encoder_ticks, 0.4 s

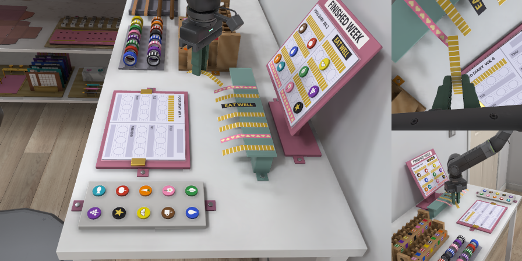R joints -16 52 69 0 59 61, 649 105 109, 0 0 -100, -70 -72 0, 15. Torso joints 479. Camera 482 -629 564, 17 73 -66, 98 -18 5
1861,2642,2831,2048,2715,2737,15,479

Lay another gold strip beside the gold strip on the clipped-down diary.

1849,2605,2926,2049,2661,2957,10,479
